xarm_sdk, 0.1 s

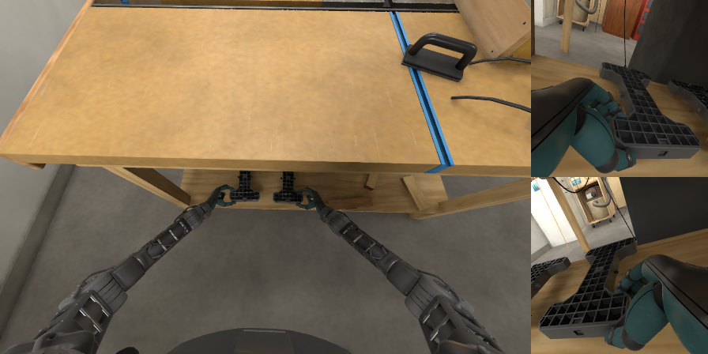R 456 -156 275, 15 78 -61, 99 -16 3, 44, tips 13 18 124, 23 76 125, 7 77 125, -10 43 56. L 455 167 279, 15 -77 -62, -99 -16 -3, 44, tips 15 -17 124, 23 -76 125, 6 -77 125, -10 -43 56. Base. Camera 216 1 1168, 36 1 -93, 3 -100 0
right.set_servo_cartesian([456.1, -155.8, 275.0, 177.1, -52.4, 82.8])
right.set_gripper_position(387)
right.move_thumb(13.3, 17.6, 124.1)
right.move_index(23.5, 75.5, 125.4)
right.move_middle(6.7, 77.1, 125.4)
right.move_ring(-9.9, 42.9, 55.6)
left.set_servo_cartesian([455.1, 167.4, 279.2, -177.2, -52.0, -82.9])
left.set_gripper_position(387)
left.move_thumb(15.4, -17.4, 124.3)
left.move_index(23.3, -75.7, 125.4)
left.move_middle(6.0, -76.6, 125.2)
left.move_ring(-10.1, -43.3, 55.6)
base.move(0.0, 0.0, 0.0)

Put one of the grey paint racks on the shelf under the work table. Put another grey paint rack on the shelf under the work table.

right.set_servo_cartesian([477.7, -152.7, 252.7, 177.0, -53.5, 82.4])
right.set_gripper_position(258)
right.move_thumb(16.1, 59.3, 109.2)
right.move_index(21.7, 53.3, 119.3)
right.move_middle(6.0, 55.6, 119.0)
right.move_ring(-9.9, 42.5, 56.0)
left.set_servo_cartesian([475.7, 167.0, 257.3, -176.8, -53.6, -82.9])
left.set_gripper_position(256)
left.move_thumb(18.2, -59.4, 109.2)
left.move_index(21.5, -53.1, 119.4)
left.move_middle(5.4, -55.9, 119.0)
left.move_ring(-10.1, -43.3, 55.5)
base.move(-0.3, 0.0, 0.0)
